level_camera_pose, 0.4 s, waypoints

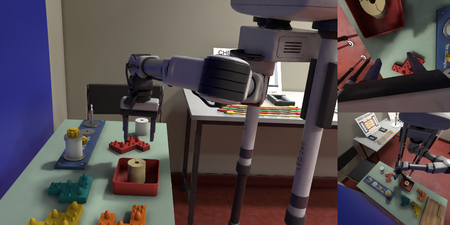R -72 392 912, 0 100 0, -100 0 5, 70. Base. Camera 477, 2 32 95, 100 -5 0
R482598478500600500400500505070 B500500500

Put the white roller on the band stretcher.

R480598516500600500404500529070
